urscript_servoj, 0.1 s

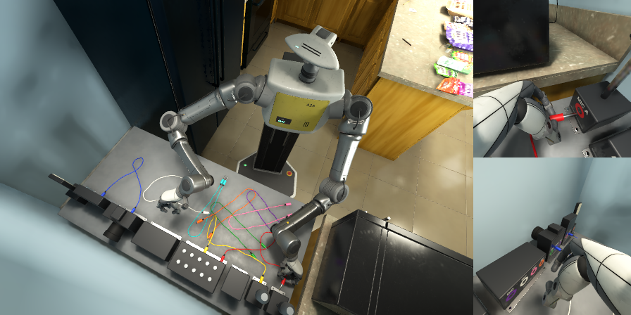R joints 23 61 -37 114 21 -101 139, 599 -485 162, 38 1 -93, 0 -100 -1, 10, tips 17 32 122, 18 70 123, 7 46 80, -11 43 71. L joints 42 10 -45 67 2 -82 138, 767 91 44, 44 -33 -84, -25 -94 24, 0, tips 18 -39 122, 21 -62 123, 7 -49 67, -11 -47 60. Torso joints 826. Base. Camera 821 -169 1229, -47 -6 -88, -19 98 4
servoj([0.3988, 1.0673, -0.6502, 1.9877, 0.3678, -1.7700, 2.4202]) # right
rq_move(231) # right
set_thumb([0.017, 0.032, 0.122]) # right
set_index([0.018, 0.070, 0.123]) # right
set_middle([0.007, 0.046, 0.080]) # right
set_ring([-0.011, 0.043, 0.071]) # right
servoj([0.7342, 0.1801, -0.7932, 1.1744, 0.0314, -1.4389, 2.4108]) # left
rq_move(255) # left
set_thumb([0.018, -0.039, 0.122]) # left
set_index([0.021, -0.062, 0.123]) # left
set_middle([0.007, -0.049, 0.067]) # left
set_ring([-0.011, -0.047, 0.060]) # left
set_torso([0.826])
set_base([0.000, 0.000, 0.0000])

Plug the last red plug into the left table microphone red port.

servoj([0.3984, 1.0673, -0.6502, 1.9874, 0.3673, -1.7690, 2.4204]) # right
set_thumb([0.016, 0.031, 0.123]) # right
set_middle([0.007, 0.047, 0.080]) # right
servoj([0.7430, 0.1705, -0.7878, 1.1588, 0.0352, -1.4528, 2.4167]) # left
set_thumb([0.021, -0.058, 0.114]) # left
set_index([0.022, -0.045, 0.114]) # left
set_base([0.000, 0.000, -0.0004])
